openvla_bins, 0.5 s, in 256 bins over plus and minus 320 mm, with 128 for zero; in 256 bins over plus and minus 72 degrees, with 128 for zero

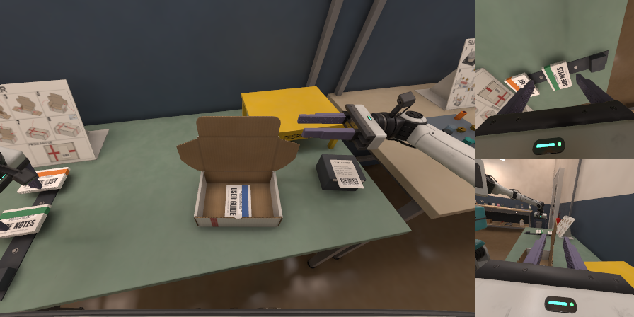R 174 -85 471, -100 -1 1, 1 -75 66, 45. L -584 123 489, -40 60 70, 0 76 -65, 110. Base. Head 0 50. Camera 577, 0 -65 -76

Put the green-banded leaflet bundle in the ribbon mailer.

128 128 128 128 128 128 90 106 140 138 129 118 116 219 128 128 128 128 128
